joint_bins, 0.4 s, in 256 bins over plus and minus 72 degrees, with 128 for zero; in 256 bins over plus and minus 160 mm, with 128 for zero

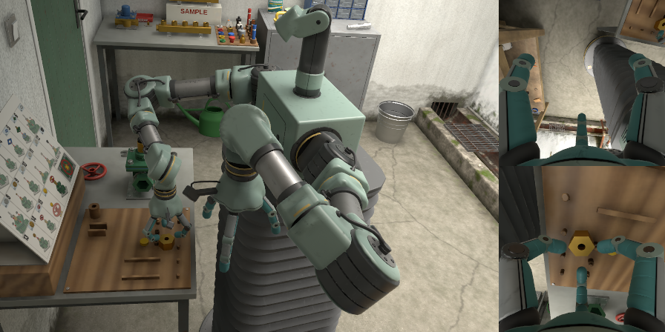R joints 81 22 -108 119 -135 90 -75, 366 -56 48, 0 0 -100, 86 -51 0, 50, tips 0 -33 133, 29 16 134, -28 16 134. L joints 119 68 -81 137 -105 134 -35, 278 299 366, 0 0 -100, 50 -87 0, 142, tips 0 82 147, 71 -41 147, -71 -41 147. Torso joints 412. Base. Camera 487 890 967, -29 -77 -57, -95 29 9

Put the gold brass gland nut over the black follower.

124 128 126 125 125 125 128 90 128 128 128 128 128 128 128 128 128 128 128 128 128 128 128 128 255 128 128 128 128 128 128 128 128 128 128 128 128 128
